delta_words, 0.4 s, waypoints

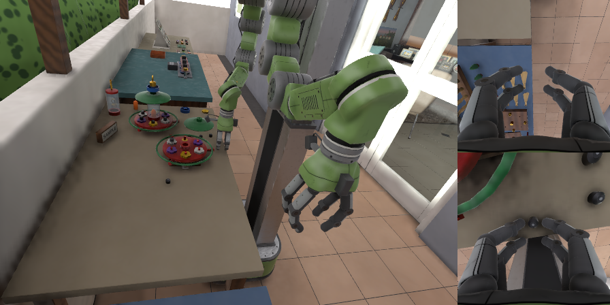R 49 595 977, 0 100 0, -4 0 100, 27, tips 19 -21 146, 18 22 147, -18 22 147, -18 -22 146. L 201 342 331, 0 100 0, 99 0 15, 36, tips 18 26 146, 18 -26 146, -18 -26 146, -18 26 146. Base. Camera 611, 7 54 84, 99 -13 0

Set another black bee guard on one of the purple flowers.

R down 2 cw 1 close 13t500505500i500494500m500494500r500505500 L left 1 tipaway 0 close 1t500500500i500500500m500500500r500500500 B499500500
